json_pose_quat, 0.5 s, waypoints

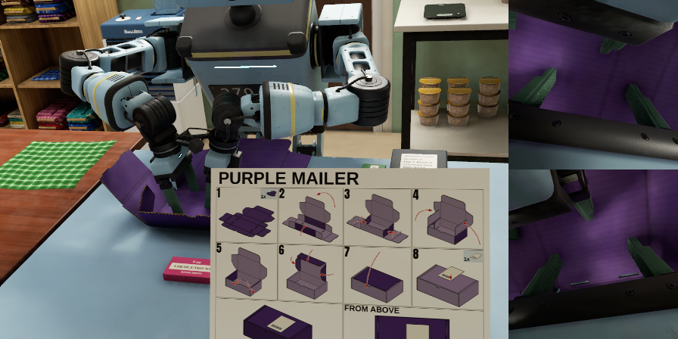R 568 -65 27, 0 18 -98, 100 -3 -1, 96. L 518 -7 17, 0 -26 -97, -100 0 0, 101. Base. Camera 1637 422 695, -85 -25 -47, -23 97 -10
{"right": {"position": [0.568, -0.065, 0.027], "rotation": [0.066, -0.713, -0.695, -0.063], "gripper": 0.096}, "left": {"position": [0.518, -0.007, 0.017], "rotation": [0.091, 0.700, -0.703, 0.091], "gripper": 0.101}, "base": [0.000, 0.000, 0.000]}

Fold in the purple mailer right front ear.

{"right": {"position": [0.568, -0.065, 0.005], "rotation": [0.066, -0.713, -0.695, -0.064]}, "left": {"position": [0.526, 0.046, 0.067], "rotation": [0.096, 0.615, -0.772, 0.129], "gripper": 0.073}}
